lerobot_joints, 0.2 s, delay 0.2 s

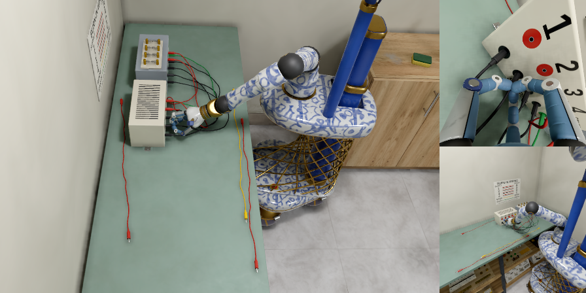R joints -71 56 -43 112 19 -24 91, 612 275 43, 85 9 -52, 35 -83 43, 1, tips 0 -9 134, 5 3 130, -8 6 134. Torso joints 487. Base. Camera 438 1528 1397, -2 -65 -76, -100 -6 7
{"j1.pos": -71.3, "j2.pos": 56.2, "j3.pos": -43.3, "j4.pos": 112.2, "j5.pos": 19.5, "j6.pos": -23.7, "j7.pos": 91.1, "grip.pos": 0, "thumb_x.pos": 0.0, "thumb_y.pos": -9.3, "thumb_z.pos": 133.5, "index_x.pos": 4.8, "index_y.pos": 2.7, "index_z.pos": 129.7, "middle_x.pos": -8.0, "middle_y.pos": 6.2, "middle_z.pos": 134.1, "t1.pos": 486.8, "forward.pos": 0.0, "left.pos": 0.0, "turn_left.pos": 0.0}

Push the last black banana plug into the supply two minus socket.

{"j1.pos": -72.0, "j2.pos": 55.8, "j3.pos": -43.5, "j4.pos": 113.2, "j5.pos": 20.0, "j6.pos": -24.2, "j7.pos": 90.9, "grip.pos": 16, "thumb_x.pos": 0.0, "thumb_y.pos": -19.9, "thumb_z.pos": 132.2, "index_x.pos": 16.5, "index_y.pos": 9.7, "index_z.pos": 132.6, "middle_x.pos": -17.5, "middle_y.pos": 10.3, "middle_z.pos": 132.7, "t1.pos": 486.9, "forward.pos": 0.4, "left.pos": 0.1, "turn_left.pos": 0.0}
